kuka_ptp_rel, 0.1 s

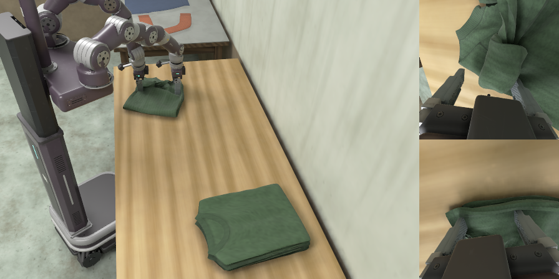R joints -17 77 28 28 0 47 48, 555 -40 820, -1 -1 -100, -51 -86 1, 93. L joints -26 42 55 70 -68 20 52, 422 91 839, 21 26 -94, -61 -72 -33, 92. Torso joints 822. Base. Camera -454 -1396 1955, 51 54 -67, 75 -66 4

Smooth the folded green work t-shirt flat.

R: PTP_REL {A1 0.30, A2 0.65, A3 -0.70, A4 -0.39, A5 0.28, A6 0.43, A7 2.03}
L: PTP_REL {A1 -0.01, A2 -0.02, A3 0.15, A4 -0.10, A5 -0.25, A6 -0.06, A7 0.02}
L: GRIP(92.6)
